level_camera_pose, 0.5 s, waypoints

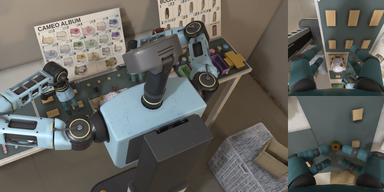R 97 1201 994, 14 99 4, -30 0 95, 24, tips 19 -20 109, 19 20 109, -19 20 108, -19 -20 109. L -186 1065 715, 16 98 8, -45 0 89, 70, tips 19 43 131, 19 -43 131, -19 -43 131, -19 43 131. Base. Camera 1204, 10 80 59, 99 -12 0
R524800499514599504470500595024t500500500i500500500m500500500r500500500 L453766429516598508455500589070t500500500i500500500m500500500r500500500 B500500500

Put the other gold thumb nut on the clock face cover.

R524800499514599504471500596005t500510500i500490500m500492501r500510500
